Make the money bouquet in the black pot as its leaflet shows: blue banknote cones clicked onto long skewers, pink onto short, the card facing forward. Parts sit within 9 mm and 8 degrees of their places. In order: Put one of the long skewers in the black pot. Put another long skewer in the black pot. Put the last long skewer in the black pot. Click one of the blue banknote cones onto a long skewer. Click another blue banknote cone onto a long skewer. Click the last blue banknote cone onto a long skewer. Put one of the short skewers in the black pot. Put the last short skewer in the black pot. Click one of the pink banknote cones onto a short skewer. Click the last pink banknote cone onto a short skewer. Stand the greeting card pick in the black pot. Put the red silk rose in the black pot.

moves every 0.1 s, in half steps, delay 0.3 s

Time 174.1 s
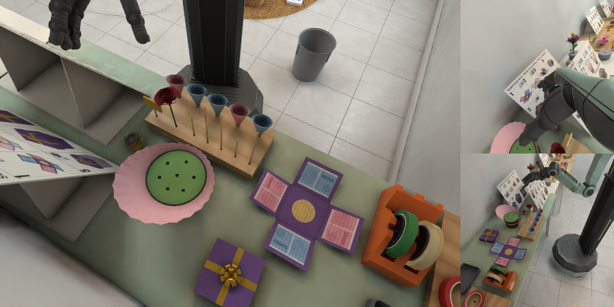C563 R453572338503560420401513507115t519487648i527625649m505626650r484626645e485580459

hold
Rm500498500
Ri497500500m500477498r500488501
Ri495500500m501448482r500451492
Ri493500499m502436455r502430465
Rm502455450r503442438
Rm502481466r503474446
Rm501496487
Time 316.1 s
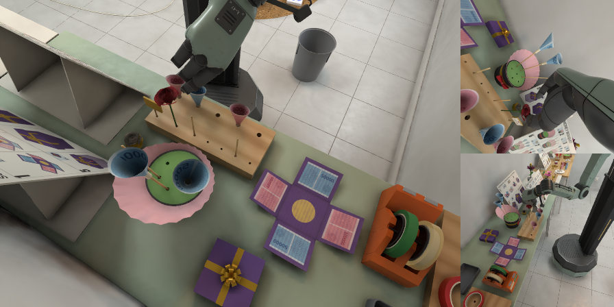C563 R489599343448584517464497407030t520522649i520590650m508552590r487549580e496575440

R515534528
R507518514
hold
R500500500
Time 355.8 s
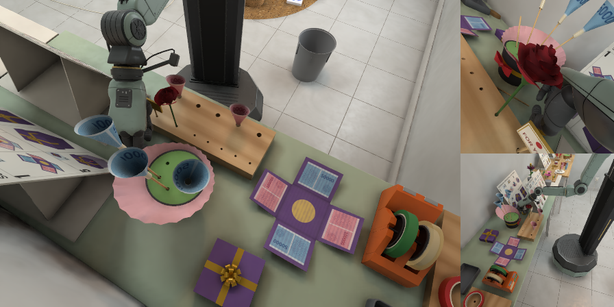C563 R454646328501599485496485401004t522539629i524573630m508552590r487548580e477578447

R502510494
hold
hold
hold
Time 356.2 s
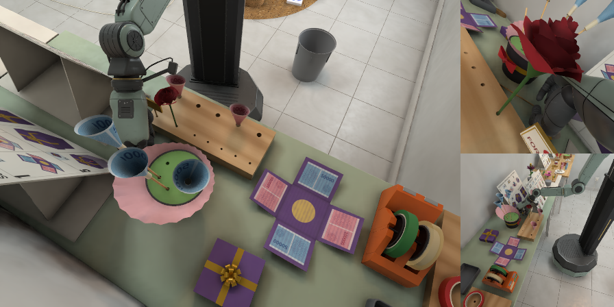C563 R455651326503599488500488401004t522539629i524573630m508552590r487548580e476576442

R503504499501498498500
R508508497502498496500
R508510497502498496500
R508510497502498496500
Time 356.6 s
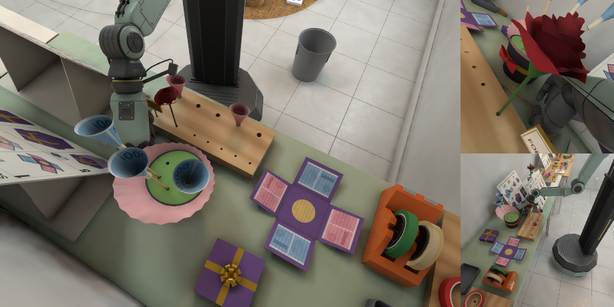C563 R455651326503599489501489401004t522539629i524573630m508552590r487548580e475576442

R505508498501498498500
R504508500
R502506501
R500502500
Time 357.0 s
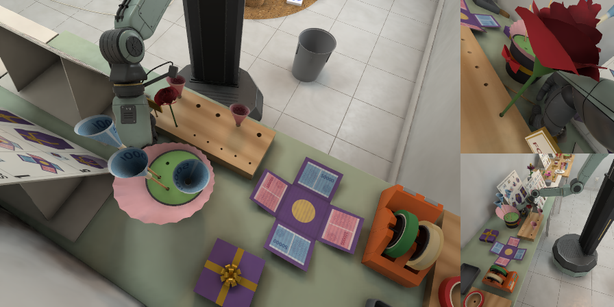C563 R457653326506599490502490401004t522539629i524573630m508552590r487548580e475575440

hold
hold
hold
R500502500
R500504500
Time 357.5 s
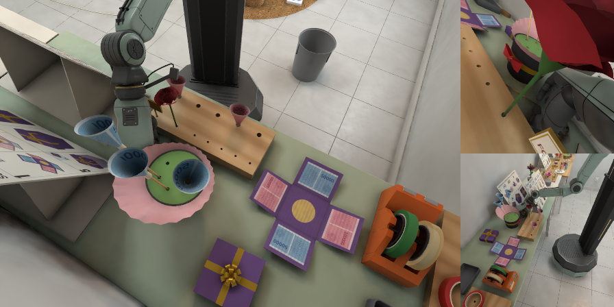C563 R458654326506599490503490401004t522539629i524573630m508552590r487548580e475575439

R500504500
R500506500
hold
Rt500500501
hold
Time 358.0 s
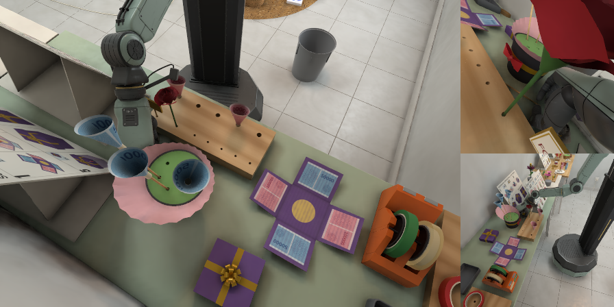C563 R458655326506599490503490401004t522540628i524573630m508552590r487548580e475575439

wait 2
Rt500502501i500497500
Rt500504501i501495500
hold
R503504499t500503500i501495500
Rt500503500i500495500
Ri500495500
